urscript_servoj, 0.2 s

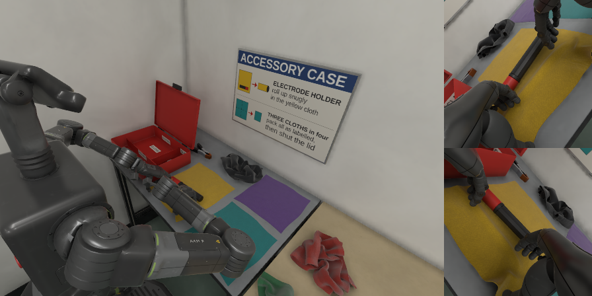R joints 62 28 -85 126 26 -89 76, 376 -15 836, 1 0 -100, 96 28 1, 67, tips 13 5 123, 23 88 127, 3 87 125, -13 87 122, -27 87 110. L joints 61 61 -86 133 29 -60 60, 377 163 821, 3 -1 -100, -92 40 -3, 69, tips 15 -5 124, 21 -88 126, 4 -89 126, -13 -89 122, -27 -91 108. Torso joints 274. Base. Camera -5 -537 1559, 64 54 -55, 67 -74 5
servoj([1.0875, 0.4953, -1.4785, 2.1938, 0.4502, -1.5483, 1.3241]) # right
rq_move(76) # right
set_thumb([0.013, 0.005, 0.123]) # right
set_index([0.023, 0.088, 0.127]) # right
set_middle([0.003, 0.087, 0.125]) # right
set_ring([-0.013, 0.087, 0.122]) # right
set_little([-0.027, 0.087, 0.110]) # right
servoj([1.0670, 1.0669, -1.5027, 2.3164, 0.5020, -1.0447, 1.0529]) # left
rq_move(73) # left
set_thumb([0.015, -0.005, 0.124]) # left
set_index([0.021, -0.088, 0.126]) # left
set_middle([0.004, -0.089, 0.126]) # left
set_ring([-0.013, -0.089, 0.122]) # left
set_little([-0.027, -0.091, 0.108]) # left
set_torso([0.274])
set_base([0.000, 0.000, 0.0000])

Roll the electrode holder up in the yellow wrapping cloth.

servoj([1.0964, 0.4918, -1.4685, 2.2023, 0.4646, -1.5631, 1.3229]) # right
rq_move(75) # right
set_thumb([0.014, 0.006, 0.124]) # right
set_index([0.022, 0.088, 0.126]) # right
set_middle([0.003, 0.088, 0.125]) # right
set_little([-0.027, 0.090, 0.109]) # right
servoj([1.0697, 1.0694, -1.5012, 2.3163, 0.5075, -1.0432, 1.0496]) # left
rq_move(72) # left
set_ring([-0.013, -0.090, 0.122]) # left
set_base([0.000, 0.000, 0.0001])
